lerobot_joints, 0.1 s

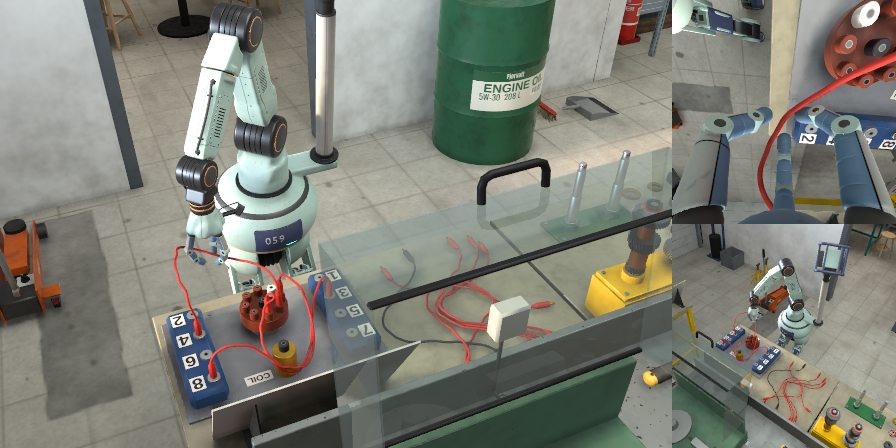R joints 41 8 130 8 36 -22, 251 -232 172, 0 -1 -100, 91 -42 0, 31, tips 0 -24 146, 20 12 146, -20 12 146. Torso joints 282. Base. Camera 1617 -423 1280, -74 29 -60, 38 92 -3
{"j1.pos": 41.5, "j2.pos": 8.2, "j3.pos": 130.4, "j4.pos": 7.8, "j5.pos": 36.0, "j6.pos": -22.4, "grip.pos": 22, "thumb_x.pos": 0.0, "thumb_y.pos": -23.7, "thumb_z.pos": 146.3, "index_x.pos": 20.0, "index_y.pos": 11.5, "index_z.pos": 146.4, "middle_x.pos": -20.4, "middle_y.pos": 12.1, "middle_z.pos": 146.3, "t1.pos": 281.8, "forward.pos": 0.0, "left.pos": 0.0, "turn_left.pos": 0.0}

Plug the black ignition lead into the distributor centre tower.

{"j1.pos": 41.4, "j2.pos": 8.2, "j3.pos": 130.3, "j4.pos": 7.8, "j5.pos": 36.1, "j6.pos": -22.4, "grip.pos": 17, "thumb_x.pos": 0.0, "thumb_y.pos": -19.7, "thumb_z.pos": 146.3, "index_x.pos": 16.0, "index_y.pos": 9.5, "index_z.pos": 146.4, "middle_x.pos": -16.4, "middle_y.pos": 10.2, "middle_z.pos": 146.3, "t1.pos": 281.8, "forward.pos": 0.0, "left.pos": 0.0, "turn_left.pos": 0.0}
